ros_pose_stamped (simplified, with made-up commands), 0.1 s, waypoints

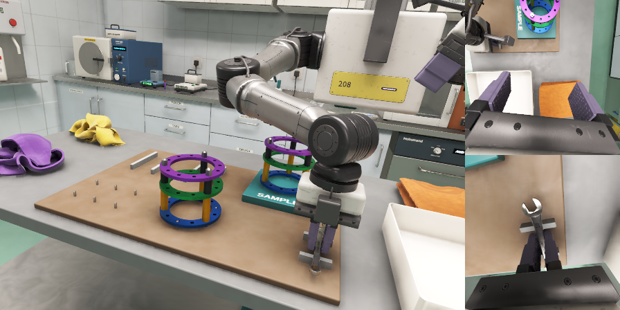R 622 -66 37, 0 -1 -100, 1 100 -1, 10. L 435 64 295, -7 -45 -89, -98 19 -2, 94. Camera 1055 -87 317, -89 -29 -34, -34 94 8
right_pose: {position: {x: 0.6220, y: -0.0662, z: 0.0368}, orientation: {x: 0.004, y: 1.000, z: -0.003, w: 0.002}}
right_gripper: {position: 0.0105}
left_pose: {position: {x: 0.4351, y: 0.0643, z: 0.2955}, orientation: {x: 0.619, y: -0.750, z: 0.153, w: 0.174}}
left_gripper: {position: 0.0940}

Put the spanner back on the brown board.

right_pose: {position: {x: 0.6219, y: -0.0668, z: 0.0356}, orientation: {x: 0.005, y: 1.000, z: -0.003, w: 0.003}}
right_gripper: {position: 0.0235}
left_pose: {position: {x: 0.4349, y: 0.0644, z: 0.2955}, orientation: {x: 0.619, y: -0.750, z: 0.153, w: 0.174}}
